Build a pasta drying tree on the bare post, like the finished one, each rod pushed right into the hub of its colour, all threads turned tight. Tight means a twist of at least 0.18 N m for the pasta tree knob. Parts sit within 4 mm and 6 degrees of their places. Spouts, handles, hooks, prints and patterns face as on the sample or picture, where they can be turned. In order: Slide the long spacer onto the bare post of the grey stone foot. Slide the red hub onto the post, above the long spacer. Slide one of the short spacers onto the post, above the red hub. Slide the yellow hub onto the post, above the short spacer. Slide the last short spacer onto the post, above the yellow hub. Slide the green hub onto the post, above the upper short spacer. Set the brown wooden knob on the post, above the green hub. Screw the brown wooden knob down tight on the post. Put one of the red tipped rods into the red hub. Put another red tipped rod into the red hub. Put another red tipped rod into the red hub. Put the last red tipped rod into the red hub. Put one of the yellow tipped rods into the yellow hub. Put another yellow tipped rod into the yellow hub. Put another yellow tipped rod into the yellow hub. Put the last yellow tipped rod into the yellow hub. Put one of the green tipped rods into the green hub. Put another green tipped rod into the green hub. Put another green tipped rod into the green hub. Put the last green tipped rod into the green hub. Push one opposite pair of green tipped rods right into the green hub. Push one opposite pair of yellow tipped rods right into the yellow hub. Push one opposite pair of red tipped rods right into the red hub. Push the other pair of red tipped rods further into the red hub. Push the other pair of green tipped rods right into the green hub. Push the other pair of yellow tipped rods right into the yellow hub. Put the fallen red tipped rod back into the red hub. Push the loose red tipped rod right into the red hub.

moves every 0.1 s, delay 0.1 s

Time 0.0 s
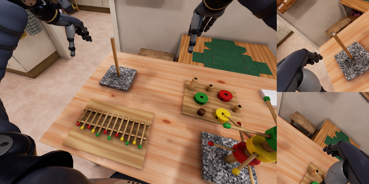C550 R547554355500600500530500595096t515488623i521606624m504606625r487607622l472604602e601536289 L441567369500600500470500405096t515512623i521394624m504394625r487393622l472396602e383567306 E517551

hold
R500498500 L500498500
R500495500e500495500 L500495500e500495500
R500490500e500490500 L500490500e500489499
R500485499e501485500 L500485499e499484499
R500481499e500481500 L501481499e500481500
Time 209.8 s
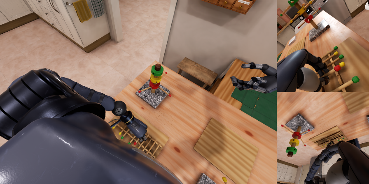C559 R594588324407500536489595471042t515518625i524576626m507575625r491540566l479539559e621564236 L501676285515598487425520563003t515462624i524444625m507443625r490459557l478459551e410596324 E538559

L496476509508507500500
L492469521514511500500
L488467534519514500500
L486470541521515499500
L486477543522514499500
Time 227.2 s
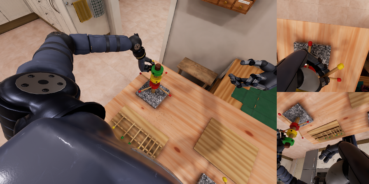C558 R589583324404494528485594471042t515518625i524576626m507575625r491540566l479539559e620565239 L524643385586550506550413504003t516463624i525445626m506444625r490457556l478458551e428574348 E538559

L500501497501500492500
L499501497501500492500t500489496i498508497
hold
hold
hold
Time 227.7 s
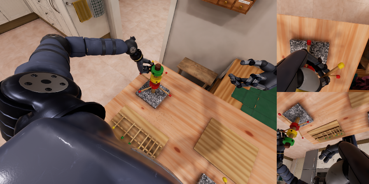C559 R589583324404494528485594471042t515518625i524576626m507575625r491540566l479539559e620565239 L524644385592540507539408503003t517463624i525445626m506445625r490457556l478458551e424575346 E538559

hold
L501499501
L501499503
hold
L501498502t500488497i498507498m500504499
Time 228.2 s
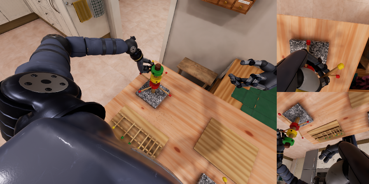C558 R589583324404494528485594471042t515518625i524576626m507575625r491540566l479539559e620565240 L524644385592540506539408503003t516463624i525445626m506445625r490457556l478458551e424575346 E538559

L501499502
hold
Lm499506497
hold
hold
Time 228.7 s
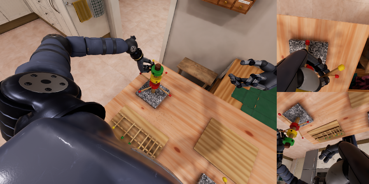C559 R589583324404494528485594471042t515518625i524576626m507575625r491540566l479539559e620565239 L524643386592540507539408503003t515463625i524445626m506444626r490457556l478458551e425575346 E538559

L500499501497500503500
L500499502495499507500
L500500503494499508500
L500500502495499507500
hold
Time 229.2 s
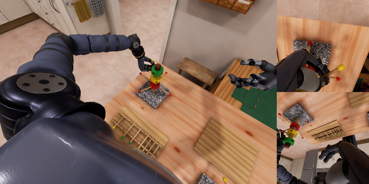C559 R589583324404494528485594471042t515518625i524576626m507575625r491540566l479539559e620565239 L524643386588547505547412509003t515463625i524446626m506444626r490457556l478458551e428575348 E538559

hold
hold
hold
L500500499501499501500
L500499497502499501500
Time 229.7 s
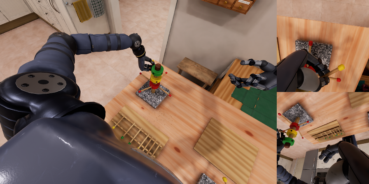C559 R589583324404494528485594471042t515518625i524576626m507575625r491540566l479539559e620565239 L524643387586550505549414511003t515463625i524446626m506444626r490457556l478458551e429575348 E538559

L500499495
L499500495501500499500
L499501496500500496500e494498498
L500501496500500493500e492498497
L500501496500500492500
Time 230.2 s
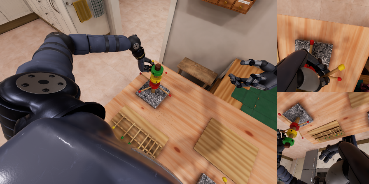C559 R589583324404494528485594471042t515518625i524576626m507575625r491540566l479539559e620565239 L524643385588547506546412510003t515463625i524445626m506444625r490457556l478458551e427574348 E538559

L500501496501500493500
L500500497500500496500
hold
hold
Lt500493497i499505498m500504499
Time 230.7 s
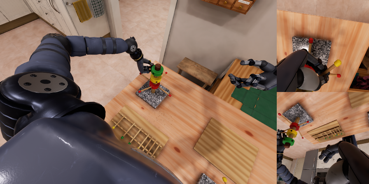C559 R589583324404494528485594471042t515518625i524576626m507575625r491540566l479539559e620565239 L524643384592540507539408510000t515458624i524449625m506447624r490457556l478458551e425575346 E538559

Lt499496499i499503499m500502500
L500501500r500500501
L502501500l500500501
Lt501495498i499504499m500502499
Lt501495498
Lt501495498
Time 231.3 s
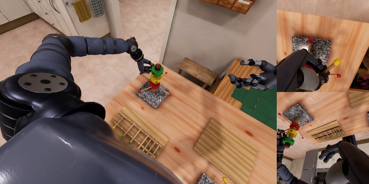C559 R589583324404494528485594471042t515518625i524576626m507575625r491540566l479539559e620565239 L524644384591540507539409510000t515458624i523449625m506448624r490457557l478458551e425575346 E538559

hold
L501500499
L502501500
L504502500
L503501500
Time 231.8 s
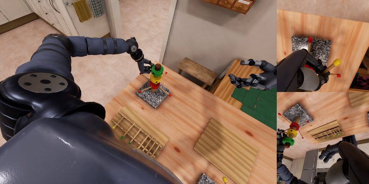C559 R589583324404494528485594471042t515518625i524576626m507575625r491540566l479539559e620565239 L525644384592540507539408510000t515458623i523449625m506448624r490457557l478458551e426575347 E538559

Lt501494498m500502499
Lt501493498i499504498
Lt501492497i499505498m500503499
hold
Lt501497498i499501499m500500499r500501501l501501501
Lt500505500i500494500m500493500r499500504l501503503
Lt500511501i501488501m500489501r500502504l501502507
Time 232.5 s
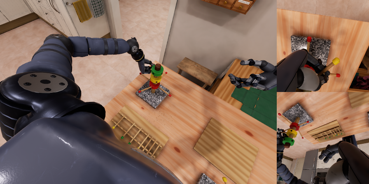C559 R589583324404494528485594471042t515518625i524576626m507575625r491540566l479539559e620565239 L526644384591540507539408510000t515457623i523449625m506448624r490458557l478459552e426576347 E538559

Li501490500r500502507
Li500494500l500500504
Lr500501504l500500502
Lt500501500r500500502
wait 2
L500501499
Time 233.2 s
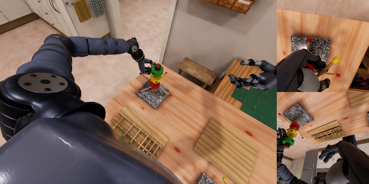C559 R589583324404494528485594471042t515518625i524576626m507575625r491540566l479539559e620565239 L526644384591540507539408510015t515468624i524438625m506438625r490460566l479461559e426576347 E538559

hold
L498500500
L489496501
L481492502
L482492502501501499500
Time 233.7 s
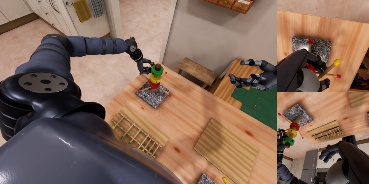C559 R589583324404494528485594471042t515518625i524576626m507575625r491540566l479539559e620565239 L522644384591540507539409510015t515468624i524438625m506438625r490460566l479461559e424575346 E538559

L485494502503503499500
L480493501505506499500
L471492500508510498500
L461493496512515497500
L456495491515519496500
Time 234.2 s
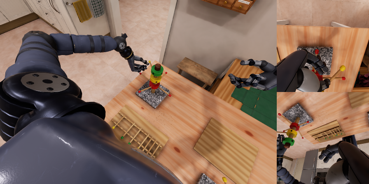C559 R589583324404494528485594471042t515518625i524576626m507575625r491540566l479539559e620565239 L512640385593538501538407499015t515468624i524438625m506438625r490460566l479461559e414570342 E538559

L458498486515520497500
L464502484515521499500
L470505482515522500500
L474508480515523500500
L476510478515523501500
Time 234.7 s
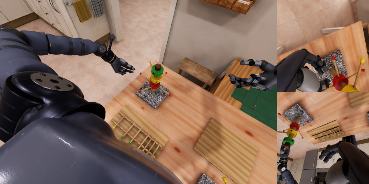C559 R589583324404494528485594471042t515518625i524576626m507575625r491540566l479539559e620565239 L489640376589538474524413457015t515468624i524438625m506438625r490460566l479461559e400560333 E538559

L478510477514524501500
L481510477512524501500
L484511477512524500500
L486513476512525500500
L488513475511525500500
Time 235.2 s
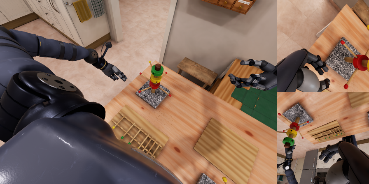C559 R589583324404494528485594471042t515518625i524576626m507575625r491540566l479539559e620565239 L478647362571548448499427431015t515468624i524438625m506438625r490460566l479461559e396555330 E538559

L489513476510525498500
L491513476510525497500
L493513477510525496500
L494512477510525495500
L494512478510524494500
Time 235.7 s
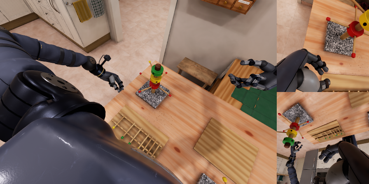C559 R589583324404494528485594471042t515518625i524576626m507575625r491540566l479539559e620565239 L471654348544557431462442428015t515468624i524438625m506438625r490460566l479461559e396556330 E538559

L495512478510524493500
L497512478511523491500
L498511479511523490500
L498511480511523490500
L498510480511522490500
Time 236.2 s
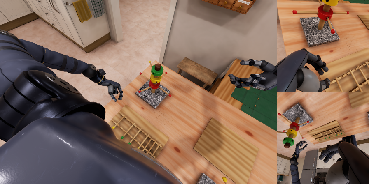C559 R589583324404494528485594471042t515518625i524576626m507575625r491540566l479539559e620565239 L468661336522566428425465444015t515468624i524438625m506438625r490460566l479461559e397560330 E538559

L499510480511522489500
L500510481511522489500
L500509482512521489500e504509502
L500509482513520488500
L501508483513520488500
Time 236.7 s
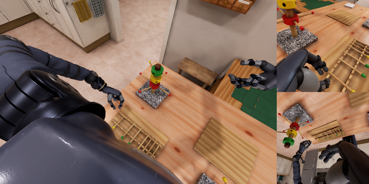C559 R589583324404494528485594471042t515518625i524576626m507575625r491540566l479539559e620565239 L467667326510578438404492475015t515468624i524438625m506438625r490460566l479461559e398565330 E538559

L501508482513520488500
L501508483514520489500
L501508484514520489500
L502508485514520489500
L502508485515519490500
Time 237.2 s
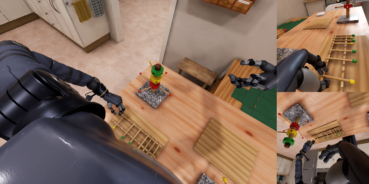C559 R589583324404494528485594471042t515518625i524576626m507575625r491540566l479539559e620565239 L468672318508590456402515514015t515468624i524438625m506438625r490460566l479461559e399569329 E538559

L502508486516519490500
L502508487516519491500
L503507489515519492500
L502507491514518493500
L501506495511513495500
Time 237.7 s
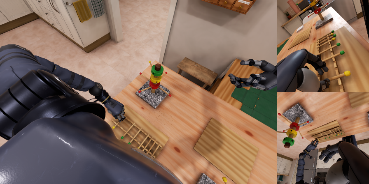C559 R589583324404494528485594471042t515518625i524576626m507575625r491540566l479539559e620565239 L469676312512597478416522550015t515468624i524438625m506438625r490460566l479461559e399572328 E538559

L500503497507508498500
L500501499503504499500
hold
hold
L500503500
